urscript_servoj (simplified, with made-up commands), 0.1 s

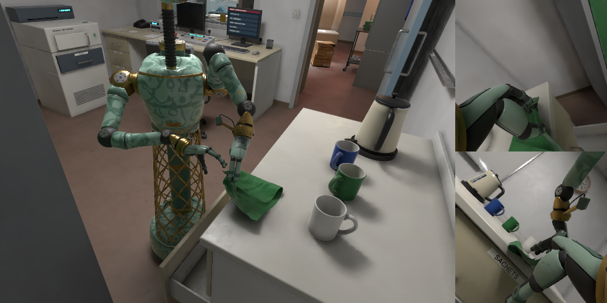R joints 54 14 98 106 -5 37 -118, 390 153 896, 39 55 -74, 43 60 67, 81, tips 13 -11 103, 18 87 105, 3 90 105. L joints 139 -11 -25 98 -83 37 91, 506 192 960, 12 -15 -98, -98 12 -14, 31, tips 13 -18 105, 18 -61 105, 3 -61 105. Torso joints 642. Camera 1094 84 1440, -82 13 -56, 12 99 6
right: servoj([0.9375, 0.2457, 1.7167, 1.8523, -0.0896, 0.6506, -2.0647])
right: rq_move(0)
right: set_thumb([0.013, -0.011, 0.103])
right: set_index([0.018, 0.087, 0.105])
right: set_middle([0.003, 0.090, 0.105])
left: servoj([2.4303, -0.1937, -0.4397, 1.7133, -1.4477, 0.6478, 1.5874])
left: rq_move(158)
left: set_thumb([0.013, -0.018, 0.105])
left: set_index([0.018, -0.061, 0.105])
left: set_middle([0.003, -0.061, 0.105])
set_torso([0.642])

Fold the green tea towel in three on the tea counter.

right: servoj([0.9470, 0.2138, 1.7149, 1.7947, -0.0890, 0.6261, -2.0597])
right: set_thumb([0.013, -0.010, 0.103])
right: set_index([0.018, 0.089, 0.105])
right: set_middle([0.003, 0.089, 0.105])
left: servoj([2.4295, -0.1932, -0.4399, 1.7121, -1.4486, 0.6480, 1.5883])
left: rq_move(159)
left: set_thumb([0.013, -0.017, 0.104])
